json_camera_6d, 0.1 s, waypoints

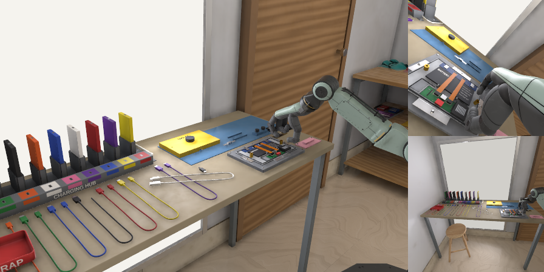R 297 14 1363, -4 91 41, -66 -33 67, 22, tips 22 28 129, 23 85 130, 8 52 89, -13 49 80. Base. Camera 1388, 1 -92 -39
{"arm": {"position": [0.297, 0.014, 1.363], "rotation": [-0.748, 0.251, -0.614, -0.663, -0.332, 0.671], "gripper": 0.022, "thumb": [0.022, 0.028, 0.129], "index": [0.023, 0.085, 0.130], "middle": [0.008, 0.052, 0.089], "ring": [-0.013, 0.049, 0.080]}, "base": [0.000, 0.000, 0.000]}

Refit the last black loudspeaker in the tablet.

{"arm": {"position": [0.289, -0.018, 1.431], "rotation": [-0.749, 0.252, -0.613, -0.662, -0.334, 0.671], "gripper": 0.022, "thumb": [0.023, 0.029, 0.129], "index": [0.023, 0.085, 0.130], "middle": [0.008, 0.052, 0.088], "ring": [-0.013, 0.049, 0.079]}, "base": [0.000, 0.000, -0.001]}
